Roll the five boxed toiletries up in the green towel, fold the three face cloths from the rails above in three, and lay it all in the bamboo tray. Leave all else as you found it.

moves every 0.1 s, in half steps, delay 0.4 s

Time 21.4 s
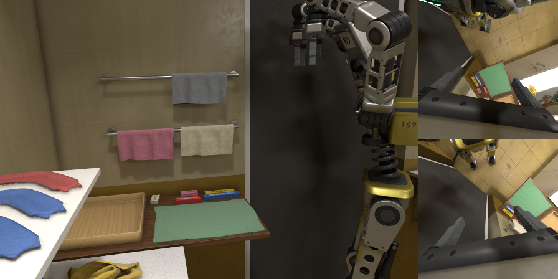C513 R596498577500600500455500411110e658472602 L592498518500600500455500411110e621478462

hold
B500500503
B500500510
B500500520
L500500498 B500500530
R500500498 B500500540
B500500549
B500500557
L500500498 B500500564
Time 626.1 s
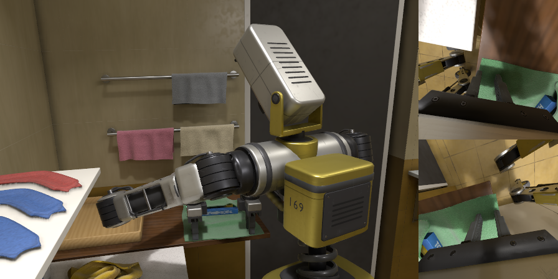C513 R532642492500600500514500401027e593577529 L483642485501600500486500599029e435587430

R500506500500500500495 L500506500500500500497
L499504502
R501506503500500500490 L499504502500500500494
L499506502
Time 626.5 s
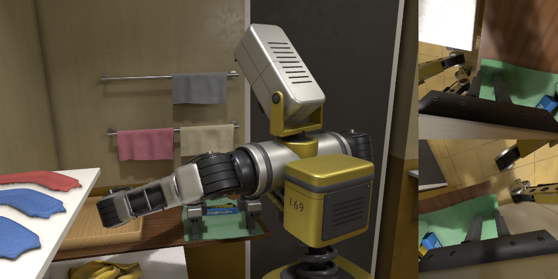C513 R532642492500600500514500401027e593577529 L483643485501600500486500599026e435587430

R501506506500500500495 L499506502499500502496
L499506504
R501504506500500500496 L499506504500500500496
R500506507
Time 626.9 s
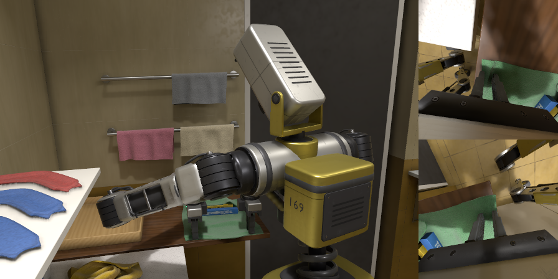C513 R532642492500600500514500401018e593577529 L482643485501600500486500599017e435587430

R501506506501502498497 L498506503500500500497
R501506506
R501506506 L498506503
R501506506 L498506503
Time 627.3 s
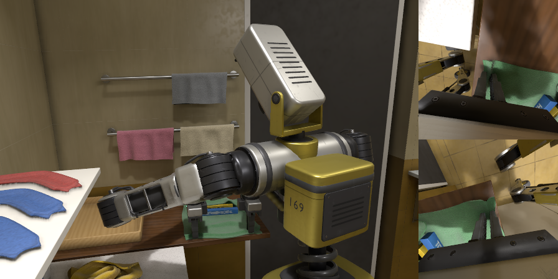C513 R532642493499600500514500401010e594577529 L483643486500600500486500599009e436587431

R500508507500500500500 L497506505
L498508503
hold
R501506503 L499506502
hold
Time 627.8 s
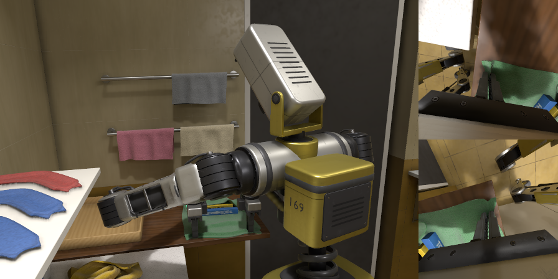C513 R532642493500600500514500401005e594577529 L482643486500600500487500599004e436587431

hold
hold
hold
hold
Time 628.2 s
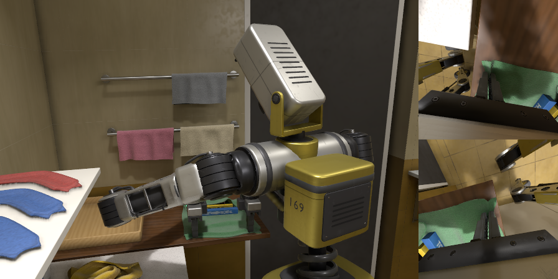C513 R532642493499600500514500401005e594577529 L482643486500600500487500599004e436588432

hold
hold
hold
hold
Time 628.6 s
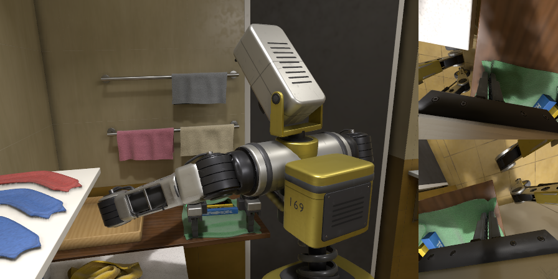C513 R532642493499600500514500401005e594577529 L482643486500600500487500599004e436588432

hold
hold
hold
hold
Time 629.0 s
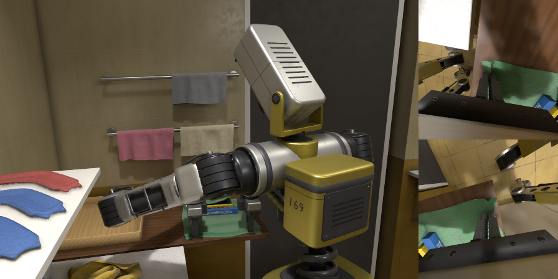C513 R532642493499600500514500401005e594577529 L482643486500600500487500599004e436588432

hold
hold
hold
hold
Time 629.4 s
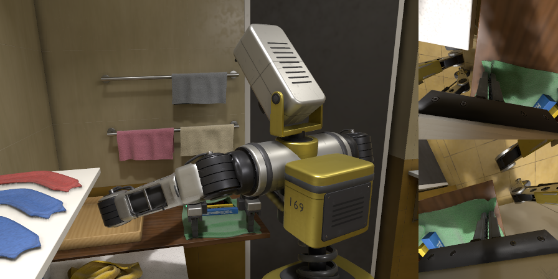C513 R532642493499600500514500401005e594577529 L482643486500600500487500599004e436588432

hold
hold
hold
hold
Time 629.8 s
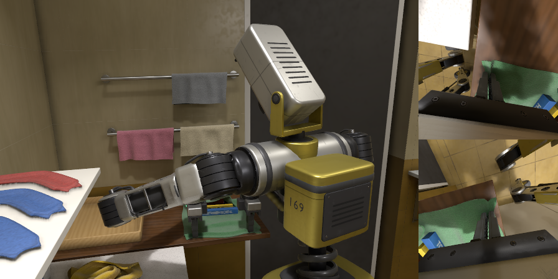C513 R532642493499600500514500401005e594577529 L482643486500600500487500599004e436588432

hold
hold
hold
hold
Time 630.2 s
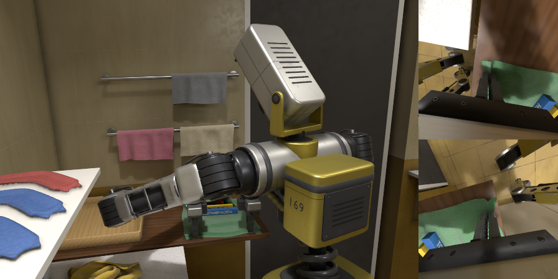C513 R532642493499600500514500401005e594577529 L482643486500600500487500599004e436588432

hold
hold
hold
hold
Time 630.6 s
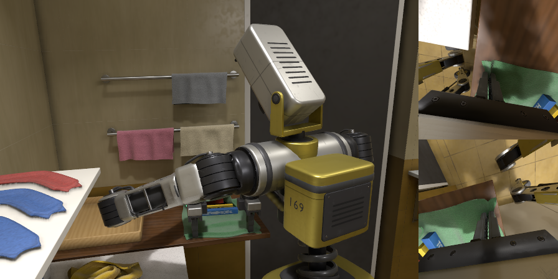C513 R532642493499600500514500401005e594577529 L482643486500600500487500599004e436588432

hold
hold
hold
hold
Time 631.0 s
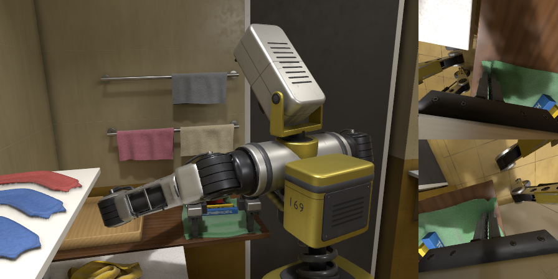C513 R532642493499600500514500401005e594577529 L482643486500600500487500599004e436588432

hold
hold
hold
hold
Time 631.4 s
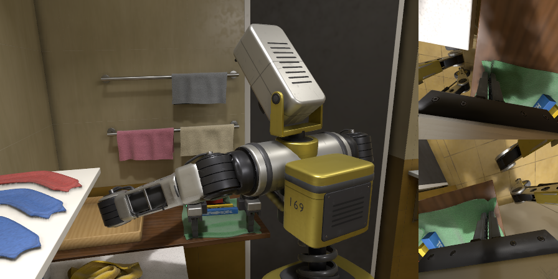C513 R532642493499600500514500401005e594577529 L482643486500600500487500599004e436588432

hold
hold
hold
hold
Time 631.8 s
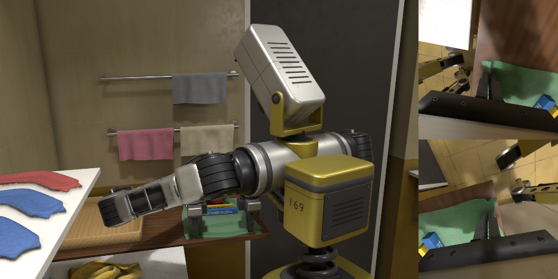C513 R532642493499600500514500401005e594577529 L482643486500600500487500599004e436588432

hold
hold
hold
hold
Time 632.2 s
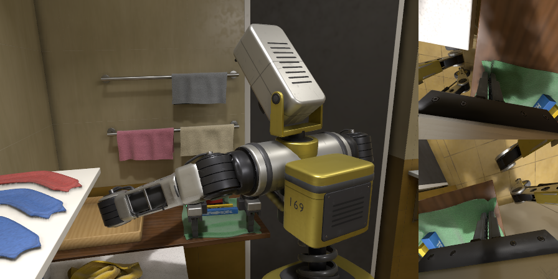C513 R532642493499600500514500401005e594577529 L482643486500600500487500599004e436588432

hold
hold
hold
hold
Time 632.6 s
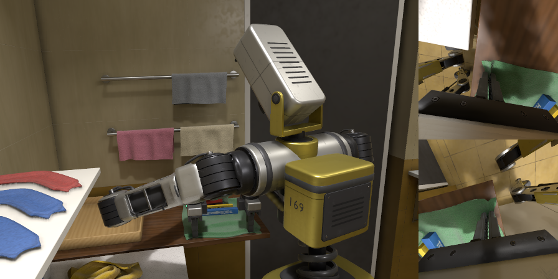C513 R532642493499600500514500401005e594577529 L482643486500600500487500599004e436588432

hold
hold
hold
hold
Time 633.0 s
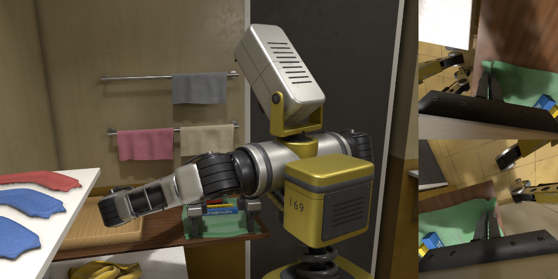C513 R532642493499600500514500401005e594577529 L482643486500600500487500599004e436588432

hold
hold
hold
hold
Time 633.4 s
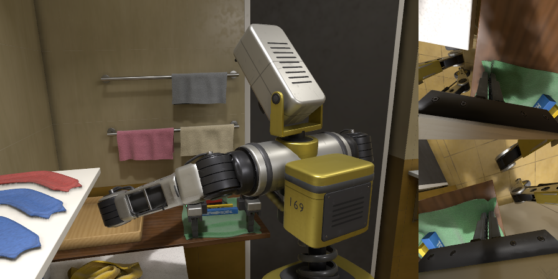C513 R532642493499600500514500401005e594577529 L482643486500600500487500599004e436588432

hold
hold
hold
hold
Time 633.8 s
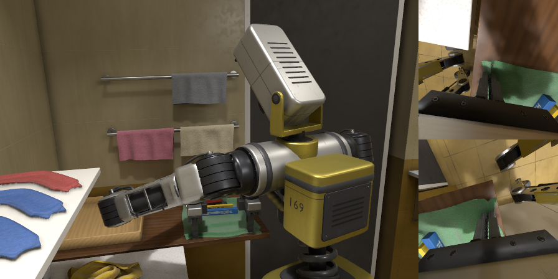C513 R532642493499600500514500401005e594577529 L482643486500600500487500599004e436588432

hold
hold
hold
hold
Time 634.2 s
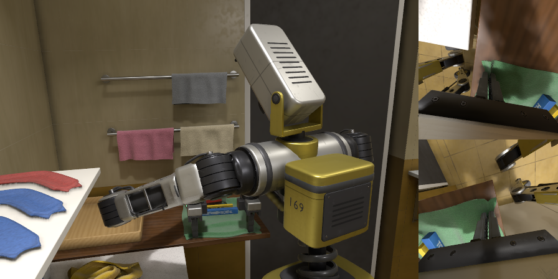C513 R532642493499600500514500401005e594577529 L482643486500600500487500599004e436588432

hold
hold
hold
hold
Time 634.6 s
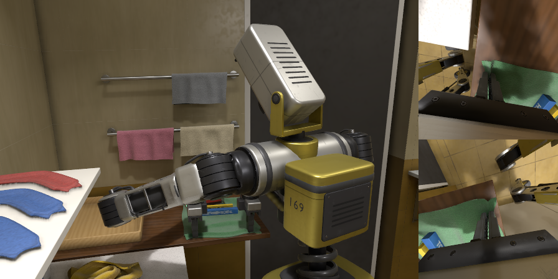C513 R532642493499600500514500401005e594577529 L482643486500600500487500599004e436588432

hold
hold
hold
hold
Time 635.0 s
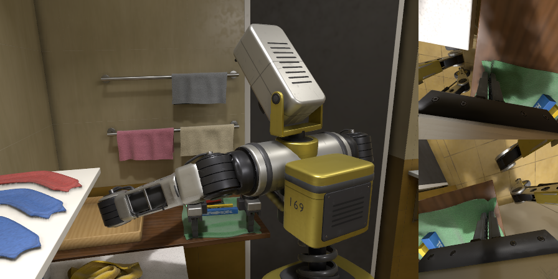C513 R532642493499600500514500401005e594577529 L482643486500600500487500599004e436588432

hold
hold
hold
hold
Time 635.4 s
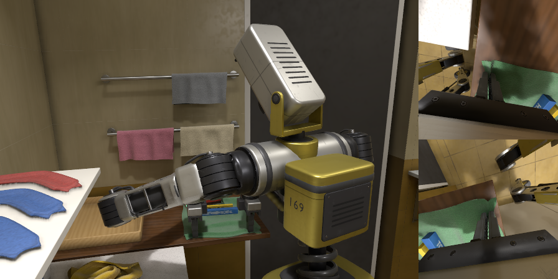C513 R532642493499600500514500401005e594577529 L482643486500600500487500599004e436588432

hold
hold
hold
hold
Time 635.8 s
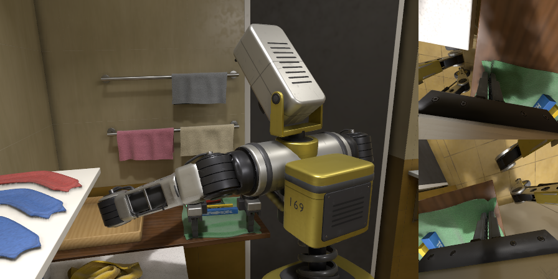C513 R532642493499600500514500401005e594577529 L482643486500600500487500599004e436588432

hold
hold
hold
hold
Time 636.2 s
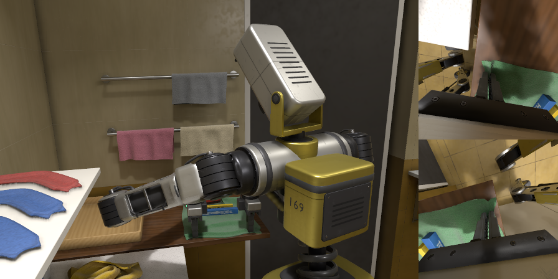C513 R532642493499600500514500401005e594577529 L482643486500600500487500599004e436588432

hold
hold
hold
hold
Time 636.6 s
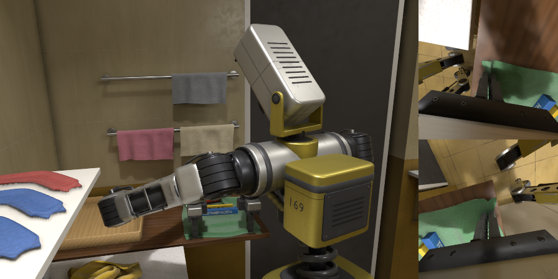C513 R532642493499600500514500401005e594577529 L482643486500600500487500599004e436588432

hold
hold
hold
hold
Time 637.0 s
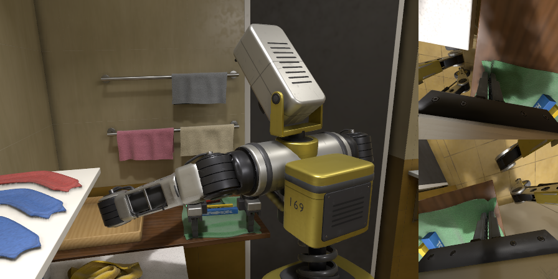C513 R532642493499600500514500401005e594577529 L482643486500600500487500599004e436588432

hold
R501500506 L499500502
R501494506 L499494502
R501488503 L499490502
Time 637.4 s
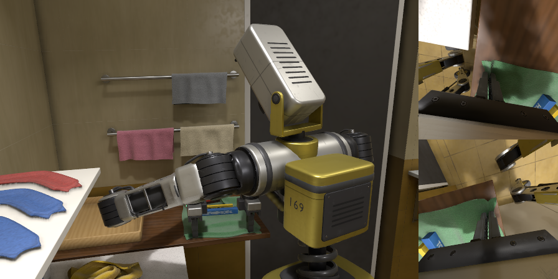C513 R532642493499600500514500401005e594577529 L482643486500600500487500599004e436588432

R500486500500500500495 L498486499
R500488500 L498488499
R500492500 L500490500
hold
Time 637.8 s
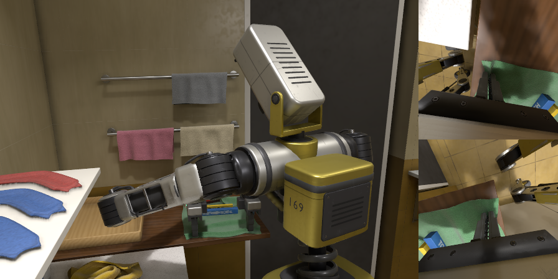C513 R532641494500600500514500401004e594577529 L482642487500600500487500599004e436587432

hold
hold
hold
hold
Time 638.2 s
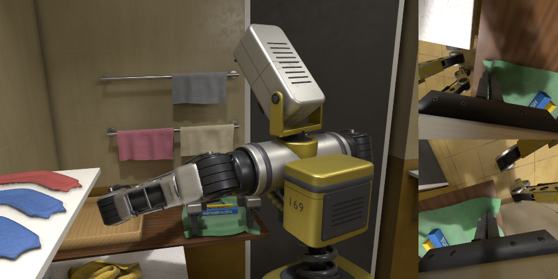C513 R532639494499600500514500401002e594575530 L482639487500600500486500599004e435586432

hold
hold
hold
hold
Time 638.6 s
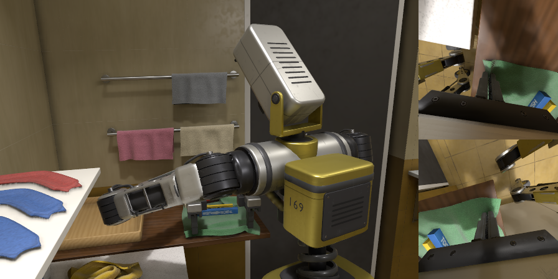C513 R532639494500600500514500401002e594575530 L482639487500600500486500599004e435586432

hold
hold
hold
hold
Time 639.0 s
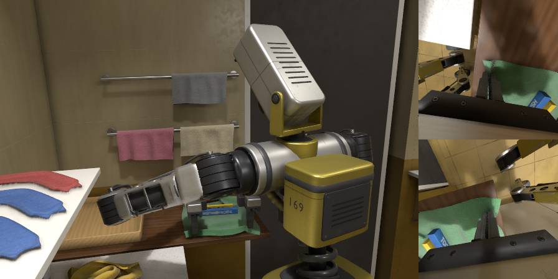C513 R532639494500600500514500401002e594575530 L482639487500600500486500599004e435586432

hold
hold
hold
hold
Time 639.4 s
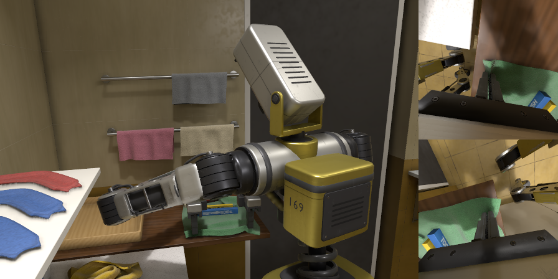C513 R532639494500600500514500401002e594575530 L482639487500600500486500599004e435586432

hold
hold
hold
hold
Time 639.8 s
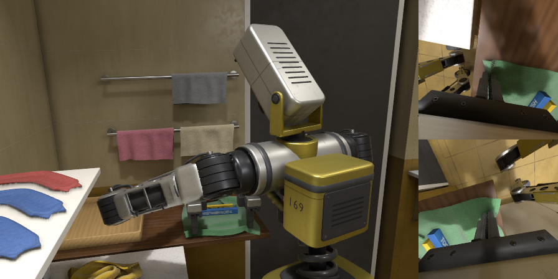C513 R532639494500600500514500401002e594575530 L482639487500600500486500599004e435586432

hold
hold
R502500494 L501500496
R503500488 L501500488
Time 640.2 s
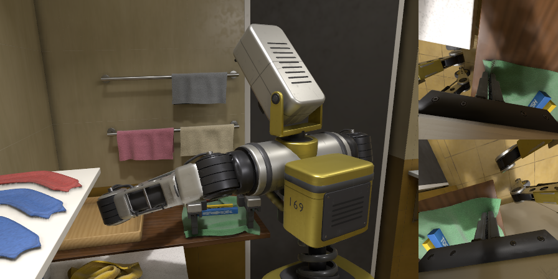C513 R532639494500600500514500401002e594575530 L482639487500600500486500599004e435586432

R503500481 L503502481
R505502475 L505502475
R506502470 L506502470
R505502467 L505502467
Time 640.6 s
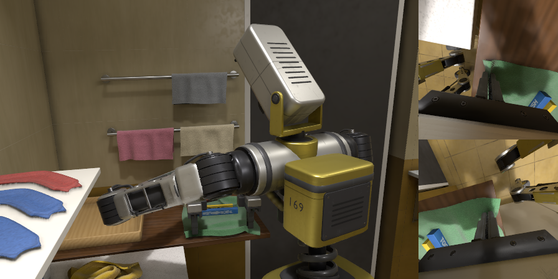C513 R532639493499600500514500401002e594576530 L482639485500600500486500599004e435586431

R505502467 L505502467
R507502468 L505502467498500499500
R507502468 L505502467
R507502468 L505502467
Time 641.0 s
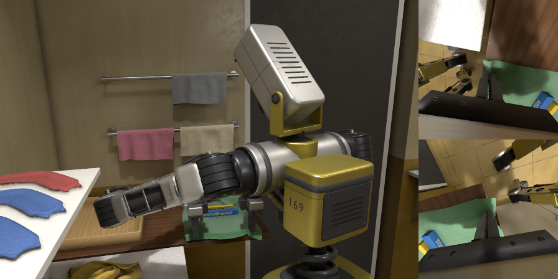C513 R533639488499600500513500401002e592577529 L483640480500600500486500599004e434586428

R505502472 L505502472
R504500476 L504502476
R503500481 L503502481
R502502487 L503500485
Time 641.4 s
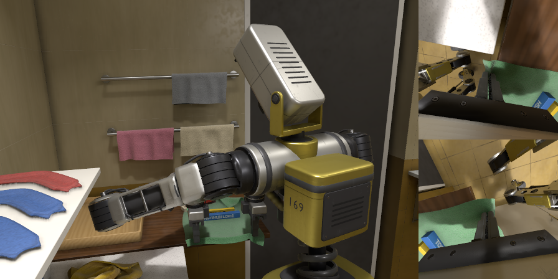C513 R535640480500600500514500401002e588579528 L485640473501600500487500599004e433586422

R502502494
R501500498
hold
hold
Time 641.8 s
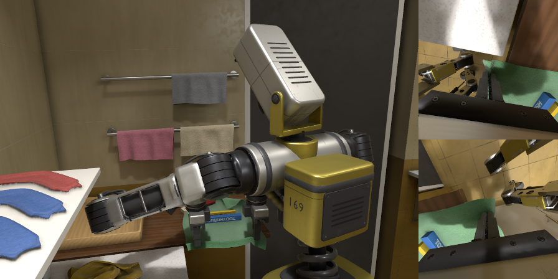C513 R535640476499600500514500401002e586580527 L485640468501600500486500599004e432585420

hold
hold
hold
hold
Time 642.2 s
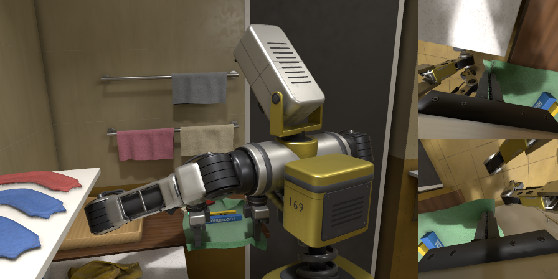C513 R535640475500600500514500401002e586580527 L485640468501600500486500599004e432585419

hold
hold
hold
hold
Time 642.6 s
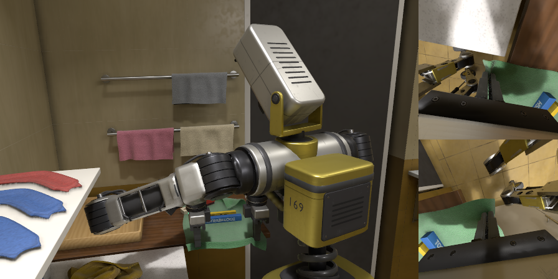C513 R535640475500600500514500401002e586580527 L485640468501600500486500599004e432585419

hold
hold
hold
hold
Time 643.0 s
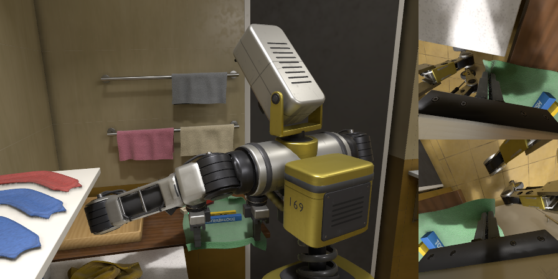C513 R535640475500600500514500401002e586580527 L485640468501600500486500599004e432585420

hold
hold
hold
hold
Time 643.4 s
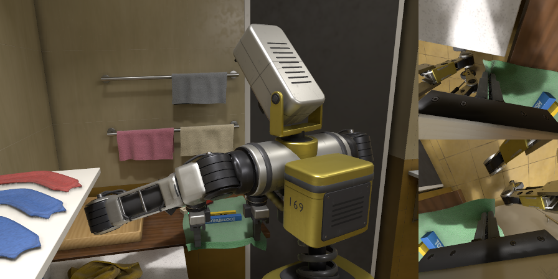C513 R535640475500600500514500401002e586580527 L485640468501600500486500599004e432585420

hold
hold
R500500500500500500512 L500500500500500500510
hold
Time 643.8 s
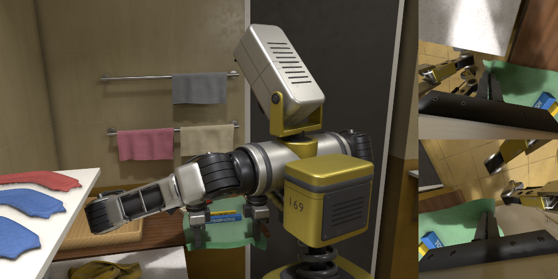C513 R535640475500600500514500401002e586580527 L485640468501600500486500599004e432585420

hold
hold
R500500500500500500510 L500500500500500500510
R500498500 L500498500
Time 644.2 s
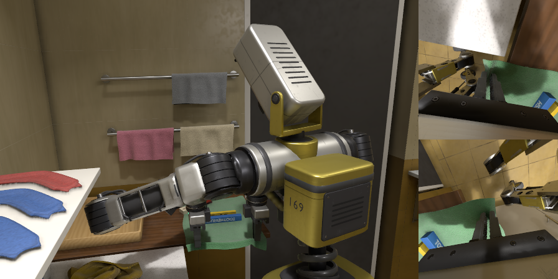C513 R535640475500600500514500401014e586580527 L485640468501600500486500599014e432585420

R500492500500500500504 L500492500500500500504
R501478506 L499478504
R504464512 L498464511
R510456524 L495456521
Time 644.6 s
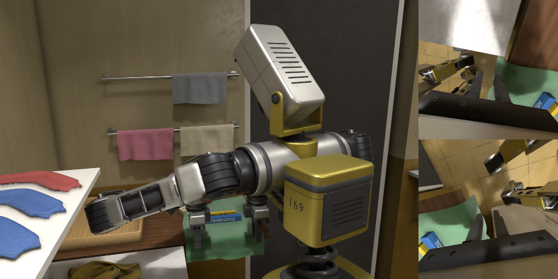C513 R535640475500600500514500401024e586580527 L485640468501600500486500599024e432585420

R519458532 L495458528
R521472533 L495472528
R518484527501500498503 L498484525
R510492517 L497492515
